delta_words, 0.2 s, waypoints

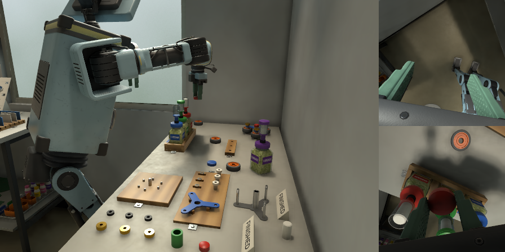R 41 259 1405, 0 100 0, 43 0 -90, 38. L -333 238 1670, 1 100 0, 57 0 -82, 80. Base. Camera 494, 0 28 96, 100 0 0

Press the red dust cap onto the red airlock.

R left 37 up 10 away 42 ccw 2 close 11 L right 0 B500500500
